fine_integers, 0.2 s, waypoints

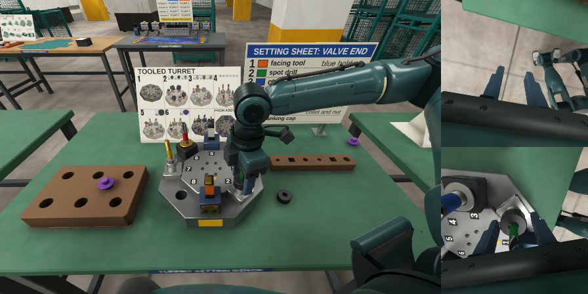R 372 -195 139, 0 0 -100, -100 5 0, 54. L 353 367 215, 0 1 -100, -35 -94 0, 36. Base. Head -22 40. Camera 108 -32 506, 71 -28 -64, -37 -93 0
37237,-19523,13908,-21649,22717,29,5449,35327,36709,21521,-30875,5553,61,3597,0,0,0,-3816,7008

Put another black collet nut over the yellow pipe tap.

37255,-19477,14258,-21647,22713,23,5449,35321,36731,21510,-30875,5554,60,3597,-14,-7,1,-3810,7003
